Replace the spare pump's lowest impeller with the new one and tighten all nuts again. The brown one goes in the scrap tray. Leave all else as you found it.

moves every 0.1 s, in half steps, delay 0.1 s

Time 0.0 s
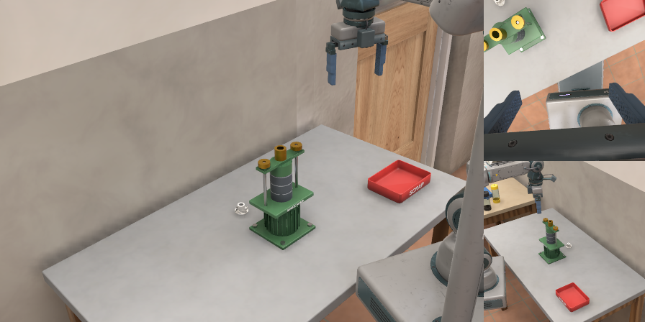C531 R557625549500600500594500533110e612576481

hold
R487508502500516500500
R468520503500540500500
R444534506500568500500
R427542507500590500500
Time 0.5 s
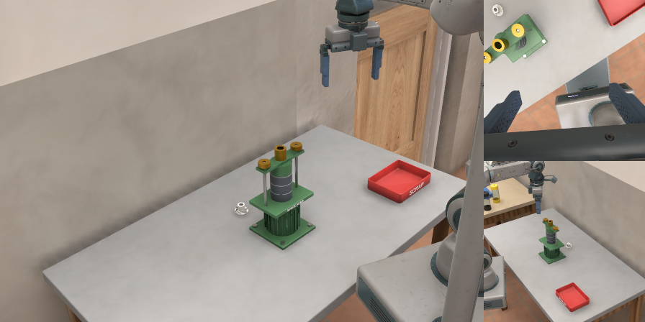C531 R553627549500600500599500515110e611576482

R417548511500604500500
R413550511500608500500
R414552510499608502500
R414550510499608502500
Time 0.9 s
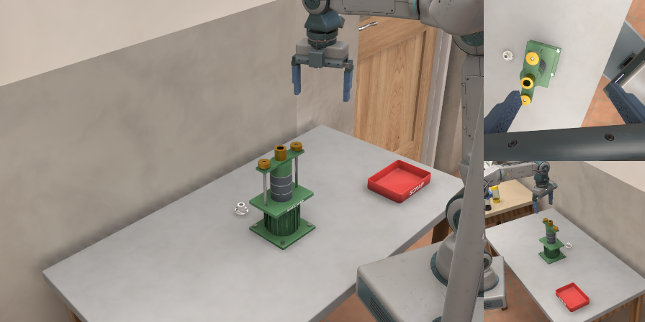C531 R536637552501600500584499446110e601577491

R414550510500608500500
R414550510500608500500
R420548509502602501500
R429542508502592501500
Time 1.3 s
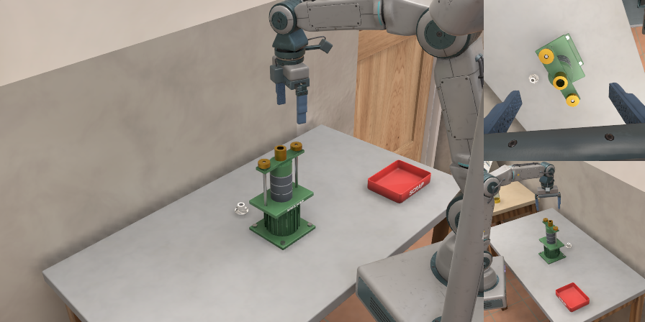C531 R518647554500600499524499403110e589580499

R442534506500576500500
R457526506499556502500
R475516505501534502500
R491506502
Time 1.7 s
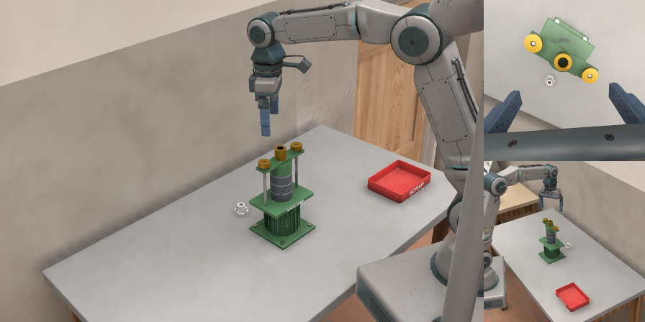C531 R507654555500600500475500403110e578584504

R498500499500504500500
hold
R502500501500500500460
R499512489500484500460
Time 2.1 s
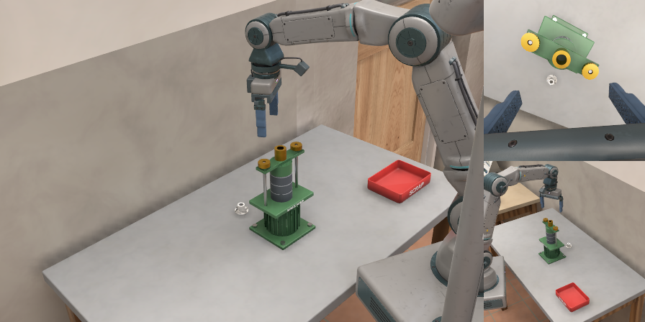C531 R507655556500600500472500404110e577585504

R493528475500460500460
R486544462500440500474
R484554456500430500500
R486550456500434500500
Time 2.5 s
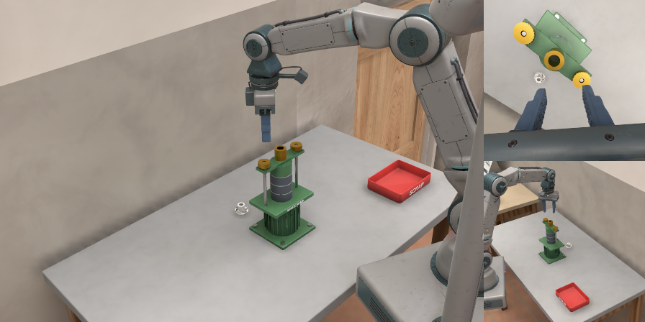C531 R505661550500600500502500400044e577585504

R489538466500448500500
R493522481500468500500
R496510493499486502500
hold
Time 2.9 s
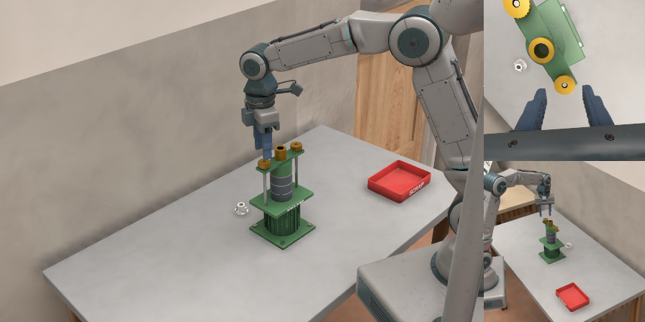C531 R503668544500600500534500406044e577585503

hold
R500502500
R500514500
R502526501
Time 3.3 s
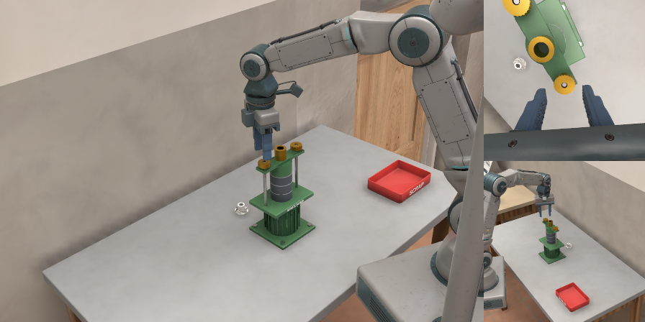C531 R503669544500600500534500406044e577585503

R502530501
R502526501
R500522500
R500518500500500500460
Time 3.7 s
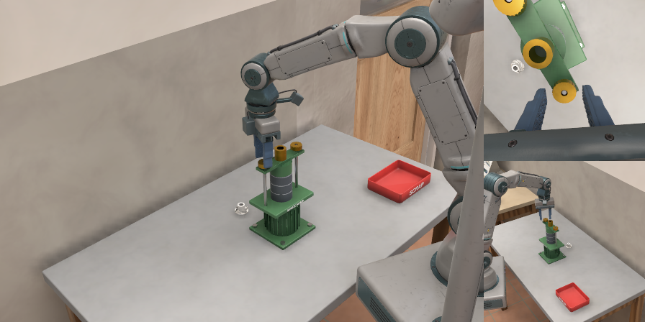C531 R503674544500600500534500406044e576586504

R500510500500500500460
R500502500500500500471
hold
R500502500500492500500
R500502500500450500500
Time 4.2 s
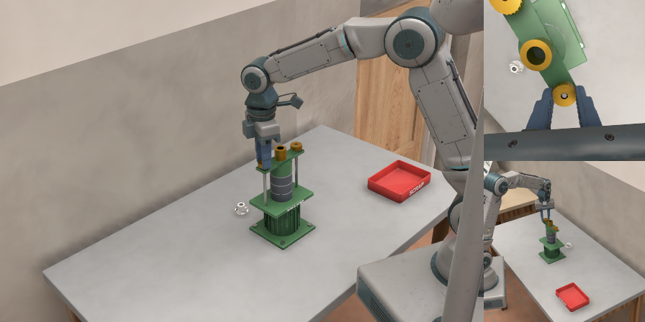C531 R503676544500600500534500406027e575586504

R500502500500406500500
R500502500500380500500
R500502500500374500500
R500502500500372500500
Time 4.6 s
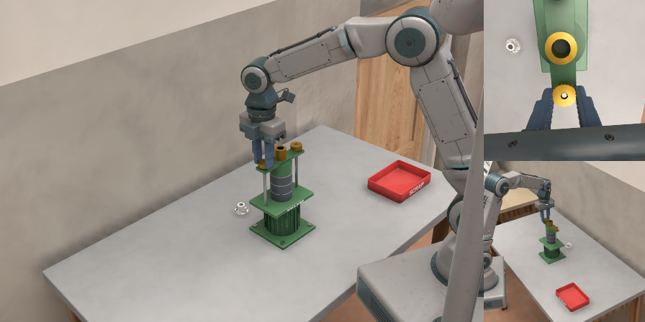C531 R503676544500600500577500436027e576586506

R499502502499372502500
R499502502499372502500
R499500502499374502500
R498500501499374502500
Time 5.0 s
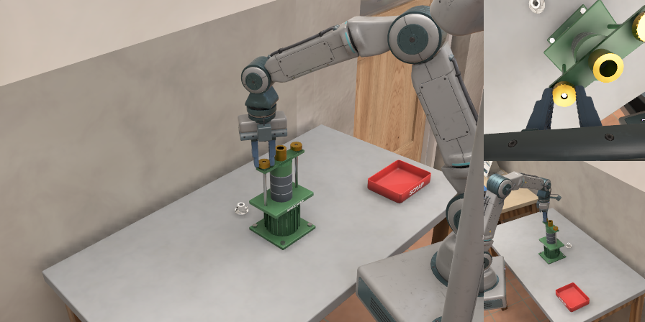C531 R503676544500600500598500520027e578587510

R498500501499374502500
R498500501499372502500
R498500501499372502500
R498500501499374502500
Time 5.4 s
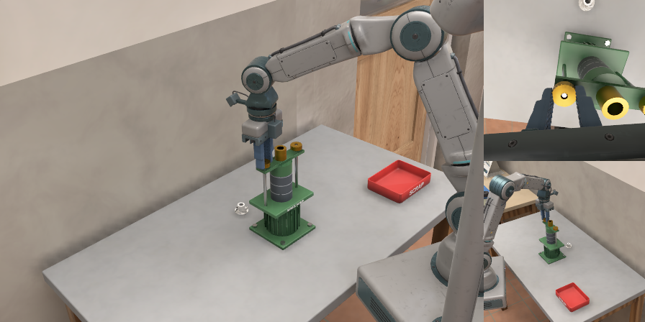C531 R503676544501600500546500589027e580587514

R498500501499374502500
R498500499499374502500
R498500499498372501500
R498500499498372501500
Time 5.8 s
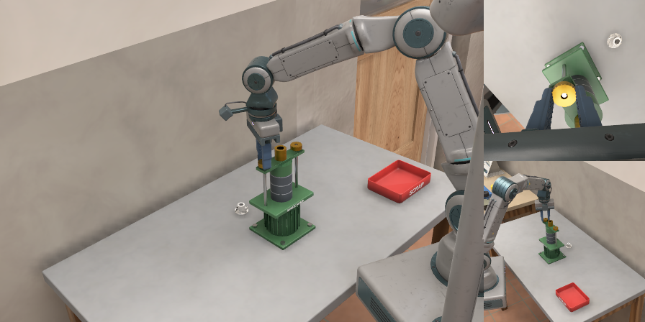C531 R503676544501600501461500592027e582588518

R498500499499374502500e514514538
R498500499499376502500
R498500499499374502500
R498500499500374500500
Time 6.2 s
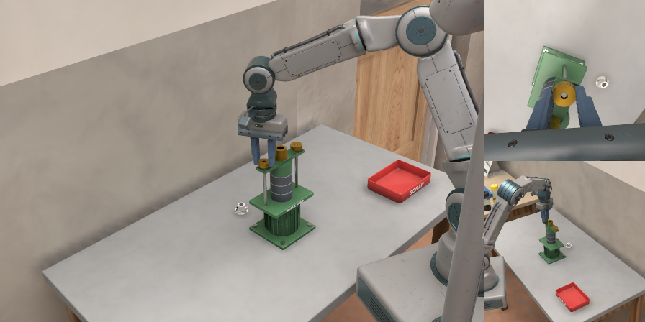C531 R503676544500600500404500527027e585591525

R500500500500384500500
R500500500499424502500
hold
hold
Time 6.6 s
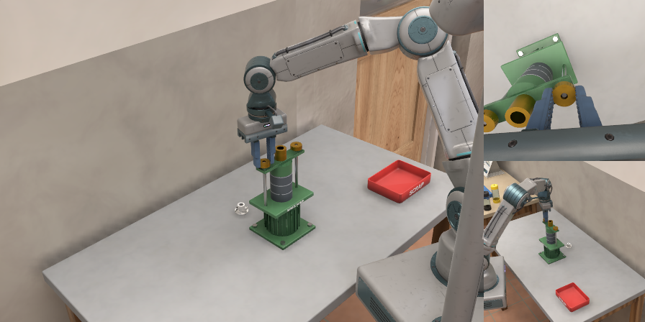C531 R503676544500600500412500453027e587594532

hold
R501500498500500500510
hold
hold
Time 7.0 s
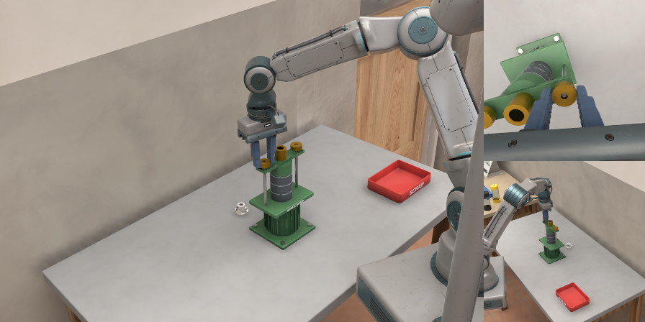C531 R503676544500600500413500451037e586594532

hold
R500500500499526502500
R500500500498570499500
R500500500498606499500
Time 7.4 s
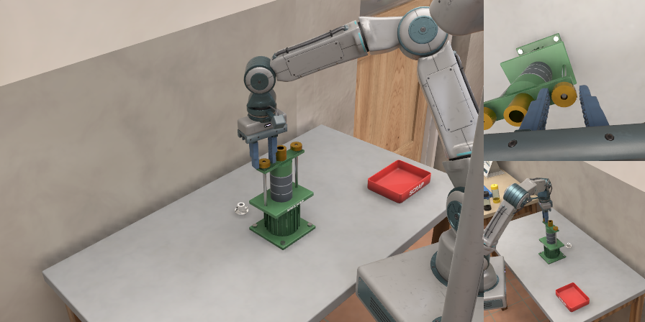C531 R503676544500600500410500456037e587594531

R500498500500620500500
R500498500500620500500
R501500498500620500500
R500500500500620500500
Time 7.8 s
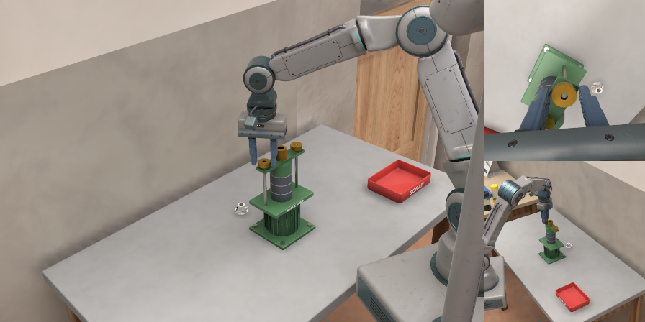C531 R503676544500600500406500533037e584590524

R500500500501622498500
R500500500500622500500
R500500500500620500500
R500500500500620500500
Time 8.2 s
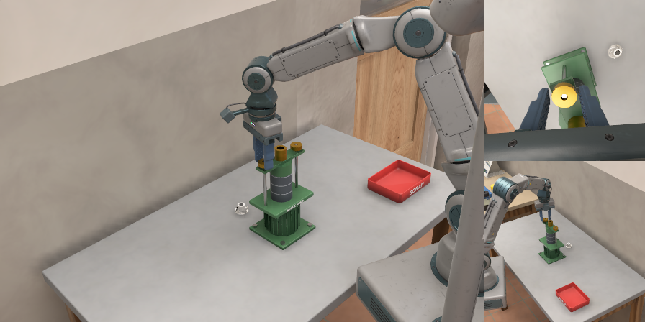C531 R503676544500600500464500593037e582588518

R500500500498620499500
R500500500498620499500
R502500501500620500500
R501500498501622498500e494498486
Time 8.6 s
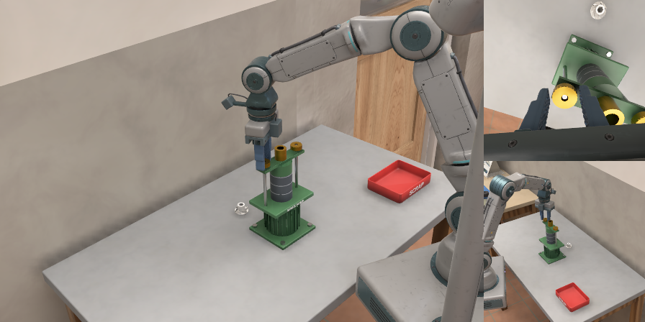C531 R503676544500600500546501589037e579587513

R500500500500622500500
R499500502500620500500
R500500500500620500500
R501500498500620500500
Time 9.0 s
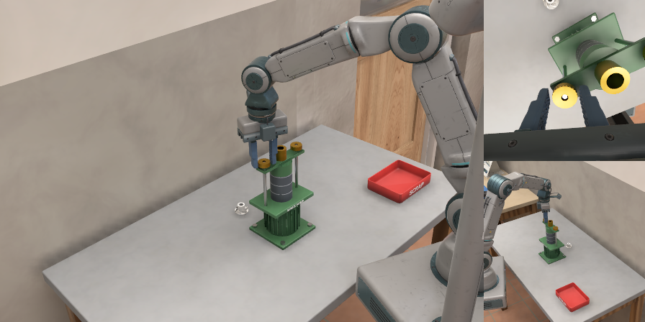C531 R503676544500600500597500523037e578587510

R500500500500622500500
R500498500500620500500
R500500500500620500500
R500500500500596500463
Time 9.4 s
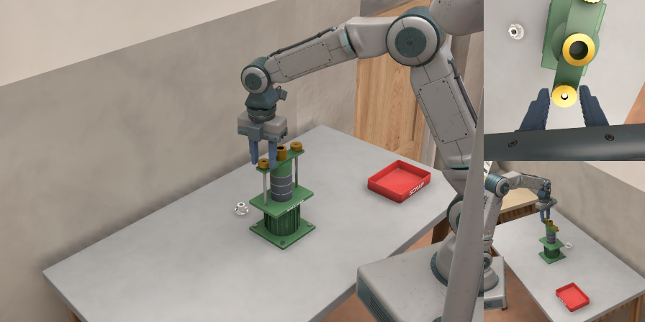C531 R503676544500600500581500442037e576586506

R500500500500550500500
hold
hold
R500500500500474500500
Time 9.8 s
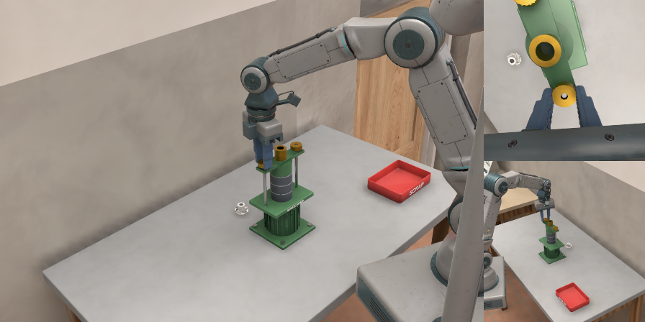C531 R503676544500600500549500413027e575586504

R500500500500426500500
R500500500500388500500
R500500500500376500500
R500498500500374500500
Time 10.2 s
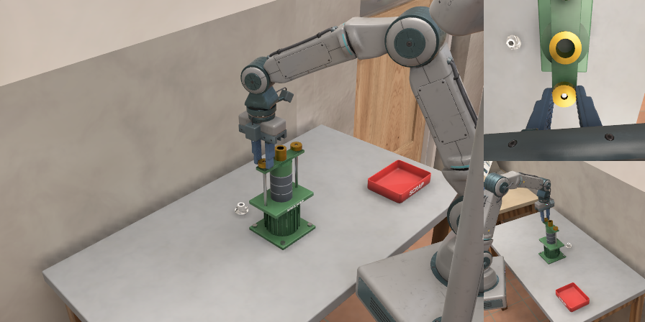C531 R503676544500600500582500442027e576586506

R499498502500374500500
R499498502500374500500
R499498502499374502500
R498498501499374502500
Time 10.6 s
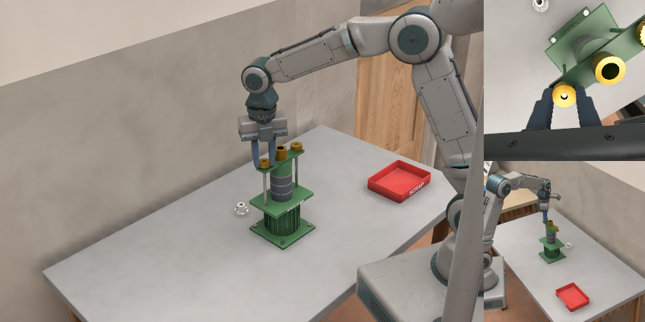C531 R503676544500600500596500527027e578587509

R498498501500374500500
R498498501500374500500e512506529
R498498501499374502500
R498498501499374502500
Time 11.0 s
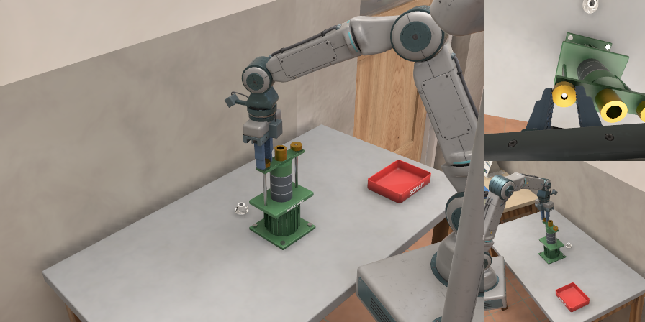C531 R503676544500600500540500592027e580587514

R498498501499374502500
R498498499499374502500
R498498499499374502500
R498498499500372500500
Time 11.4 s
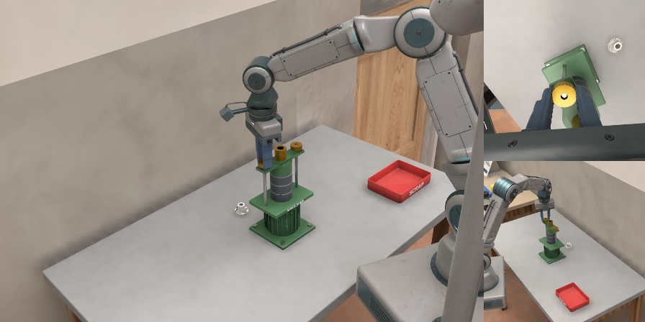C531 R503676544500600500454500589027e582589519

R498498499500372500500
R498498499499374502500
R498498499499374502500
R498498499499374502500e515520542
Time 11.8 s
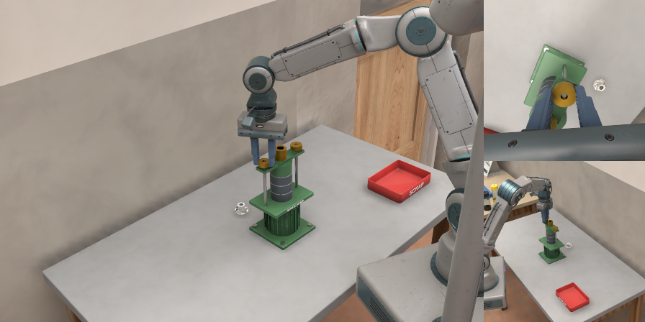C531 R503676544500600500402500519027e585591525

R501498498499374502500
R500498500499402502500
R500498500500448500500
hold
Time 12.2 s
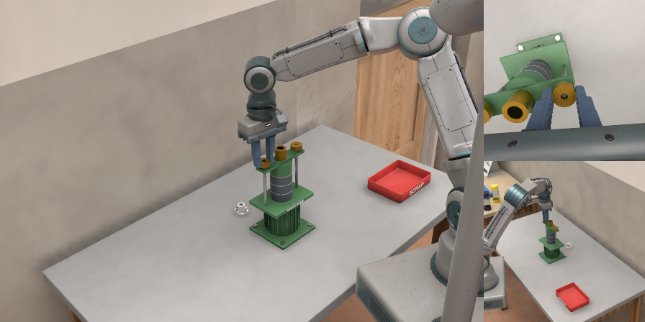C531 R503676544500600500420500440027e587595533

hold
hold
R501498498500500500510
hold
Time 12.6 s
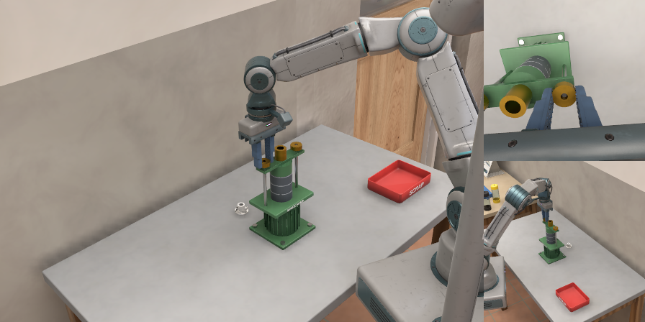C531 R503676544500600500424500435027e587595534

hold
hold
R502500501500526500500
R500500500500572500500
R500500500500606500500
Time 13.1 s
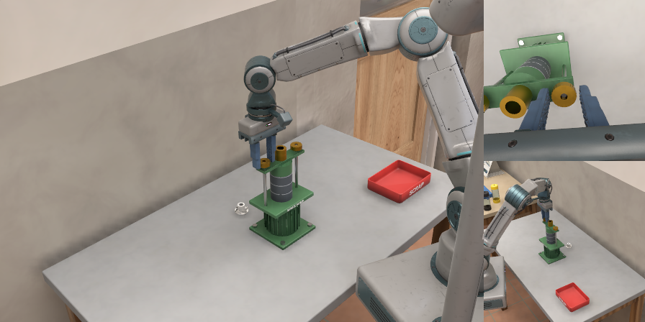C531 R503676544500600500421500439037e587595533

R500500500500620500500
R500500500500622500500
R500498500500620500500
R500500500500620500500
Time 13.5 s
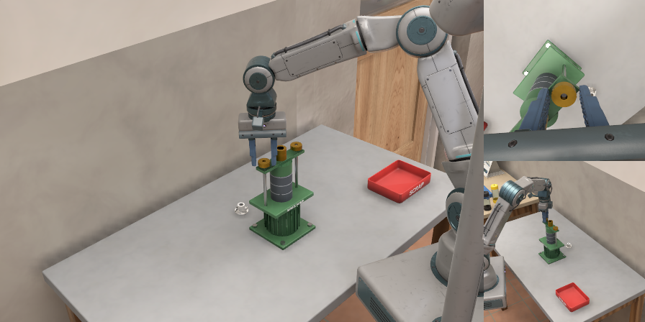C531 R503676544500600500401500515037e585591525

R500500500500620500500
R500500500500620500500
R500498500500620500500
R500500500500622500500
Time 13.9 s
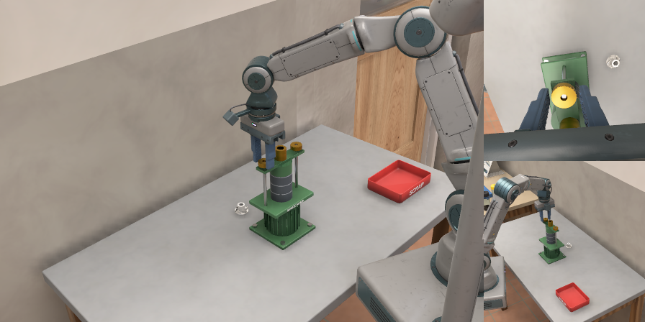C531 R503676544500600500446500584037e582589519

R501500498498622499500
R501500498498620499500
R502500501500620500500
R502500501500620500500
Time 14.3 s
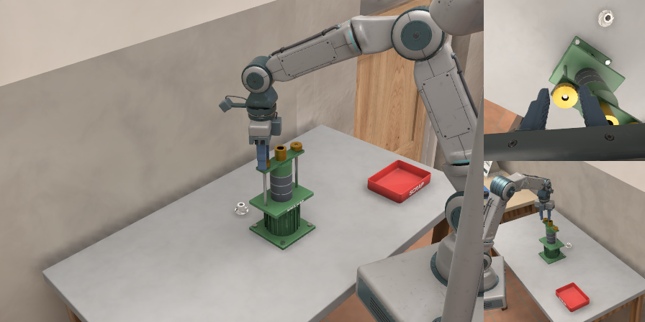C531 R503676544500600499528501596037e580587514

R500500500500620500500
R500500500501620498500e493498489
R500500500500622500500
R500500500500622500500
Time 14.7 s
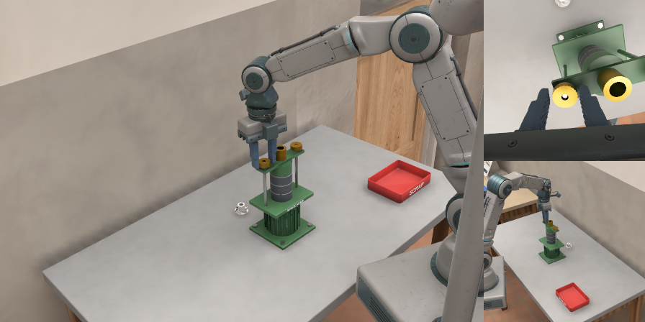C531 R503676544500600500591500542037e578587510

R500500500500620500500
R498500499498620499500
R500500500500620500500
R500500500500596500463
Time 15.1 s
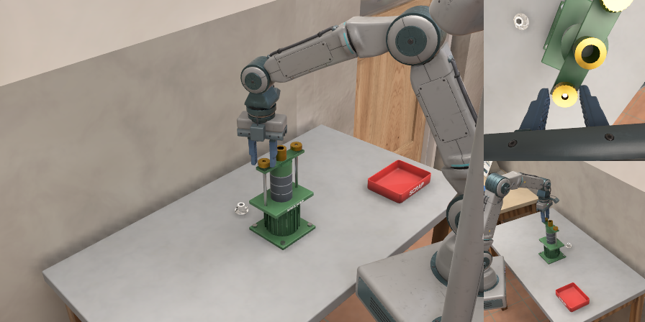C531 R503676544500600500591500459037e576586507

R501500498500550500500
hold
hold
R500498500500472500500
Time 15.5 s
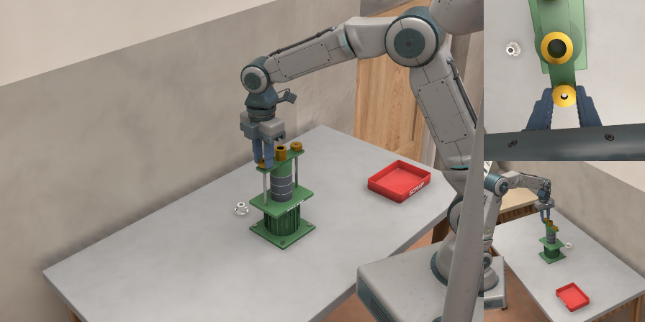C531 R503676544500600500565500424027e575586505

R500498500500426500500
R500498500500390500500
R499498502499376502500
R499498502499374502500
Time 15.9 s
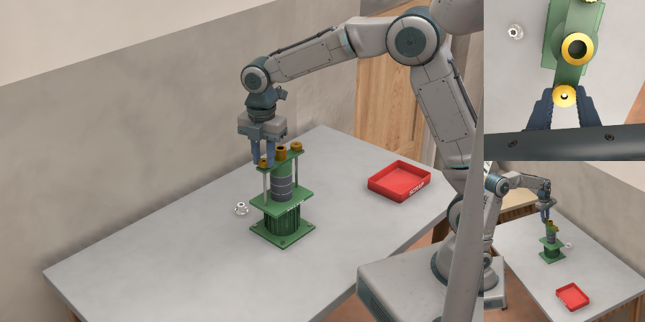C531 R503676544500600500591500459027e576586507

R499498502500374500500
R499498502502374501500
R498498501499374502500
R498498501499374502500
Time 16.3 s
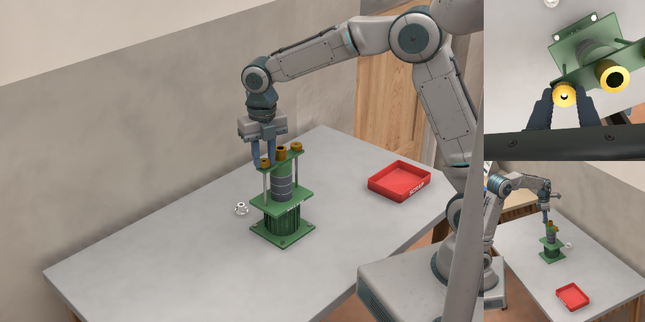C531 R503676544500600500589500545027e578587510

R498498501499374502500
R498498501499374502500
R498498501499374502500
R498498501499374502500e514508529
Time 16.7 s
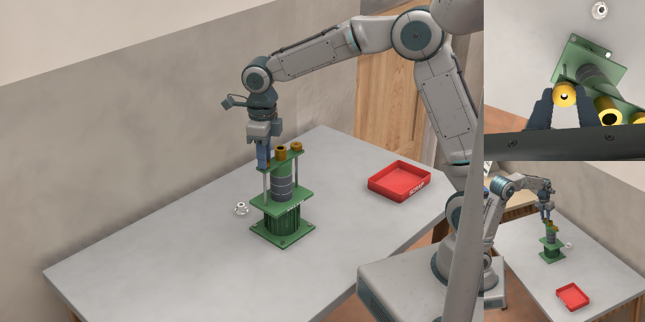C531 R503676544501600500521500598027e580587514

R496498499499372502500
R496498499499372502500
R498498499499374502500
R498498499499374502500
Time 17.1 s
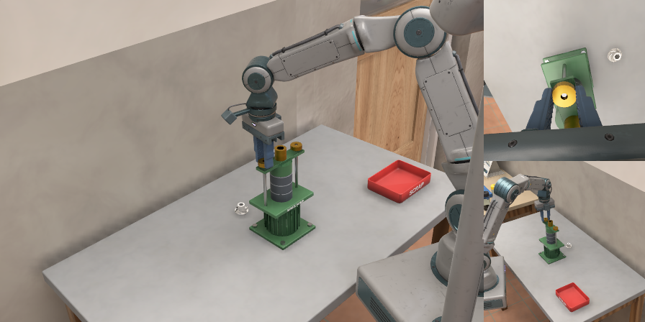C531 R503676544501600500437500577027e582589520

R498498499498374501500
R498498499498374501500
R499498498499374502500
R501496498499374502500e516522544
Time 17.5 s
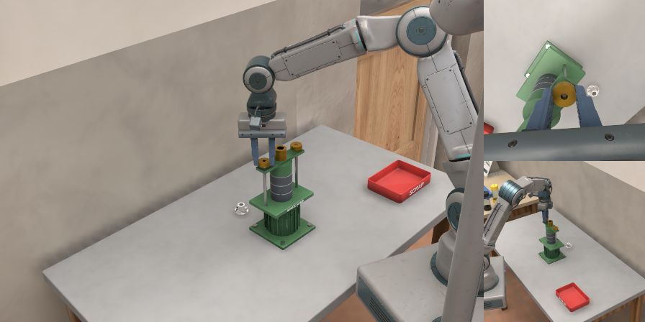C531 R503676544500600500400500500027e585592526

R501496498500374500500
R501496498500402500500
R501496498499448502500
hold
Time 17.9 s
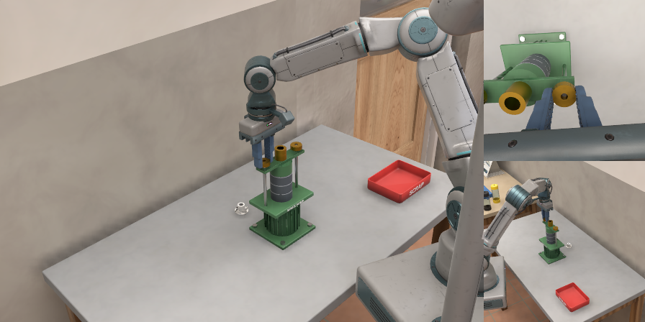C531 R503676544500600500433500426027e587596535

hold
hold
R502496501498500499510
hold
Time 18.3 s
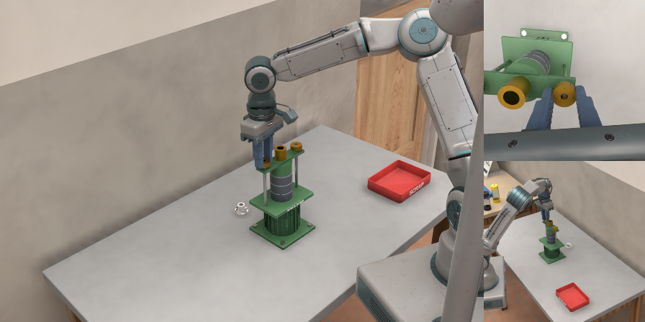C531 R503676544500600500438500421027e588596535

hold
R500500500
R500502500500526500500
R500502500500572500500
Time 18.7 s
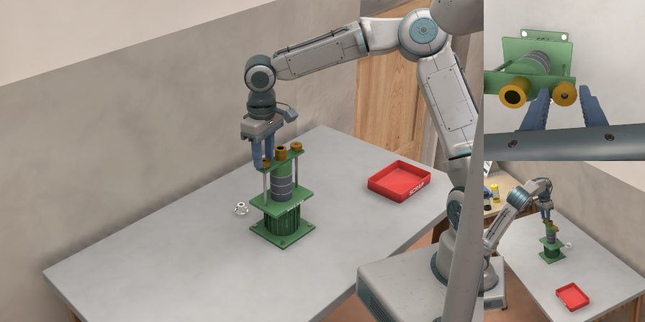C531 R503675544500600500438500422037e588596535

R501500498500606500500
R499500498500618500500
R500500500500620500500
R500500500500622500500
